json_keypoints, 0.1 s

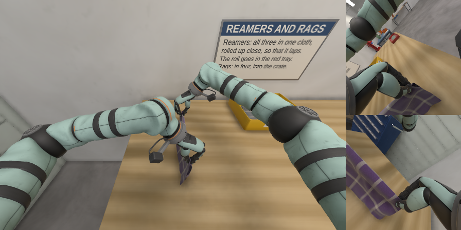R 617 -39 129, 0 0 -100, -4 100 0, 0, tips 13 31 105, 17 42 105, 6 42 104. L 386 -59 131, 0 -1 -100, -5 100 -1, 0, tips 12 -29 104, 18 -39 105, 5 -39 105. Base. Head 0 30. Camera 174 0 490, 77 0 -64, 0 -100 0
{"right": {"points": [617.1, -39.5, 249.4, 617.8, -49.0, 129.4, 617.1, -29.0, 129.4], "thumb": [12.9, 30.7, 104.6], "index": [17.1, 41.9, 105.3], "middle": [6.4, 42.4, 104.4]}, "left": {"points": [386.0, -57.8, 251.0, 385.2, -48.7, 130.9, 386.1, -68.7, 131.0], "thumb": [12.4, -29.0, 104.4], "index": [17.9, -39.1, 104.5], "middle": [4.9, -39.5, 105.4]}, "base": [0.0, 0.0, 0.000], "head": [0.000, 0.522]}

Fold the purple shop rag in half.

{"right": {"points": [608.9, -31.4, 261.8, 609.4, -40.9, 141.8, 608.9, -20.9, 141.9], "thumb": [15.9, 59.8, 89.9], "index": [16.0, 23.8, 96.2], "middle": [4.3, 34.1, 100.1]}, "left": {"points": [378.3, -47.8, 262.6, 377.4, -37.6, 142.6, 378.2, -57.6, 142.6], "thumb": [16.6, -57.6, 90.8], "index": [15.0, -20.9, 93.8], "middle": [3.8, -31.0, 100.2]}, "base": [0.2, 0.2, 0.000], "head": [0.001, 0.520]}
